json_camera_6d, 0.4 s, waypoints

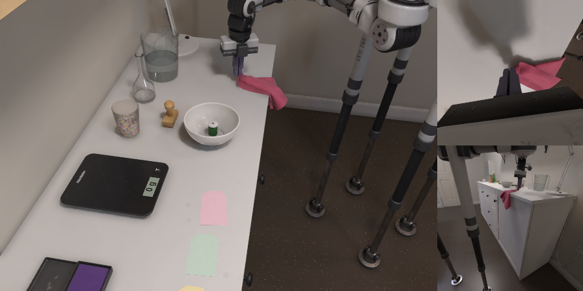R 61 -240 1294, -2 74 67, 97 -14 19, 2. Camera 1575, 2 -74 -67
{"arm": {"position": [0.061, -0.240, 1.294], "rotation": [-0.238, -0.655, 0.717, 0.971, -0.145, 0.190], "gripper": 0.002}}

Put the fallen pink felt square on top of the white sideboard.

{"arm": {"position": [-0.004, -0.238, 1.289], "rotation": [-0.303, -0.646, 0.701, 0.953, -0.188, 0.239], "gripper": 0.003}}
